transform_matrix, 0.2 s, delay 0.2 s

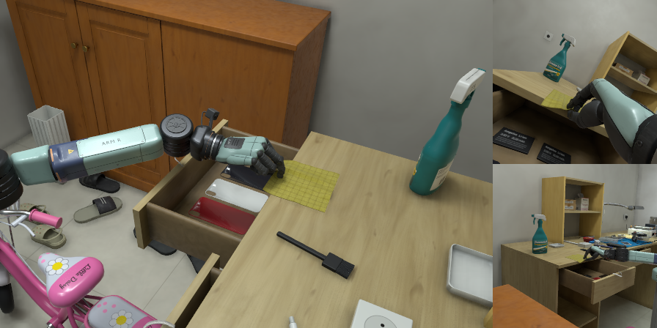R 681 -288 140, 23 -69 -68, 0 -70 71, 0, tips 16 38 124, 24 51 126, 6 52 126, -10 40 66, -21 39 60. Camera -26 -498 720, 73 30 -61, 42 -91 6
matrix: 0.974 -0.001 0.226 0.681 0.160 -0.703 -0.693 -0.288 0.160 0.711 -0.685 0.140; gripper: 0.000; thumb: 0.016 0.038 0.124; index: 0.024 0.051 0.126; middle: 0.006 0.052 0.126; ring: -0.010 0.040 0.066; little: -0.021 0.039 0.060

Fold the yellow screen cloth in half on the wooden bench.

matrix: 0.974 -0.001 0.226 0.681 0.160 -0.703 -0.693 -0.287 0.160 0.711 -0.685 0.140; thumb: 0.015 0.044 0.125; index: 0.024 0.047 0.125; middle: 0.006 0.047 0.126
